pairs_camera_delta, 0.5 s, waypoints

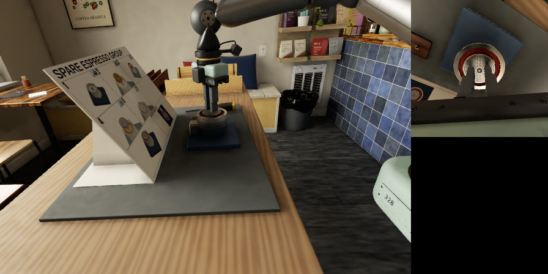R 17 -88 630, 7 89 46, 54 35 -76, 15. Camera 1166, -7 -88 -46

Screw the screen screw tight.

position x=+0 y=+1 z=+0 rotation rx=-3.7 ry=-51.9 rz=-27.1
